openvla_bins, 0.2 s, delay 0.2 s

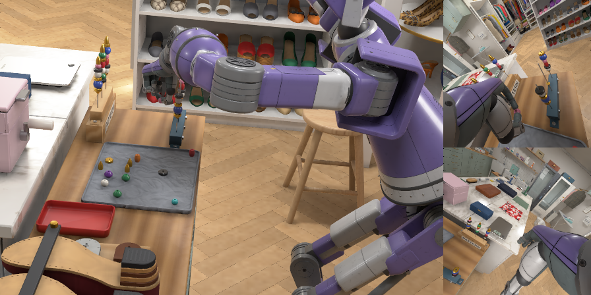R -80 -501 1960, -9 88 46, -99 -11 2, 96, tips 15 -12 123, 21 106 124, 4 106 125, -13 107 122. L -152 -110 1817, -11 87 47, 60 44 -67, 3, tips 18 -34 106, 18 -58 108, 6 -45 64, -10 -42 58. Base. Camera 879, 9 -89 -46

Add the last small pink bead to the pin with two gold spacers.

128 128 128 128 128 128 255 128 128 128 128 128 128 128 128 128 128 128 128 139 116 139 129 124 125 0 128 128 128 128 128 128 128 128 128 128 128 128 128 128 128
